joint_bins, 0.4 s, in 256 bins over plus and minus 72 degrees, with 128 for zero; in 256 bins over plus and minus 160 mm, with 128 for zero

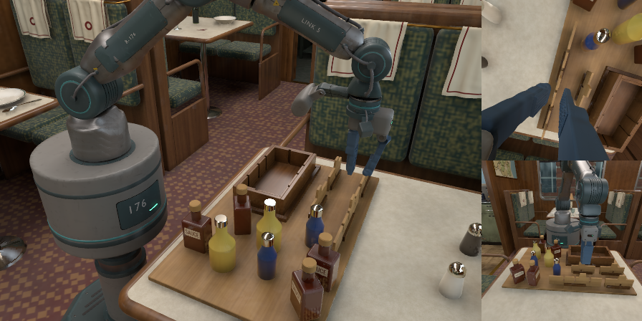R joints -21 44 74 0 61 -78, 650 236 159, 0 0 -100, -99 -16 0, 21. Torso joints 105. Base. Camera 901 -526 619, -52 69 -50, 80 60 -1

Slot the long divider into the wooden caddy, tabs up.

128 128 128 128 128 128 58 98 128 128 128
